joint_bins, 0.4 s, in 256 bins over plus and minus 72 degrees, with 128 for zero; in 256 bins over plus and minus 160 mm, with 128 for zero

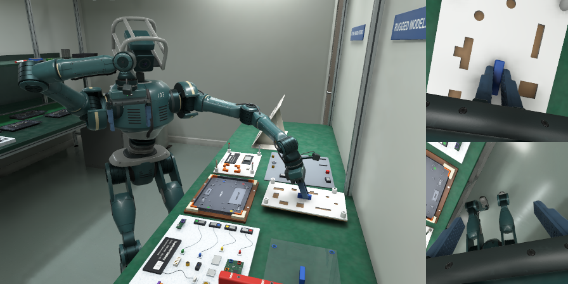R joints 130 37 -100 103 -56 97 -115, 393 -141 344, 0 0 -100, 0 -100 0, 110. L joints 80 42 -91 52 -112 66 58, 644 450 51, 29 27 -92, 67 -74 -1, 14. Torso joints 366. Base. Camera 1384 -361 616, -83 45 -32, 48 88 0

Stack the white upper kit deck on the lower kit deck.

128 128 128 128 128 128 128 255 132 158 130 173 132 135 116 0 128 128 128 128
